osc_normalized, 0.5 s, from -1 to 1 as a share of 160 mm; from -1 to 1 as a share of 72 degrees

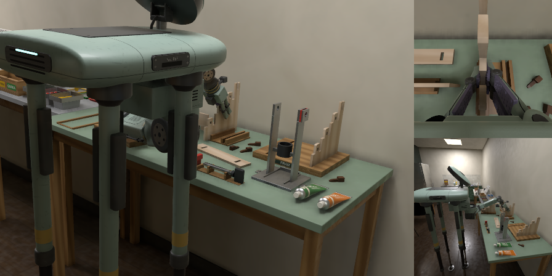R 789 223 104, 64 -1 -76, -1 -100 0, 9. Base. Camera -752 -865 594, 76 58 -31, 62 -78 6

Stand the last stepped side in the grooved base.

[0.001, -0.001, 0.156, 0.000, 0.000, 0.000, 1.00, 0.000, 0.000, 0.000]
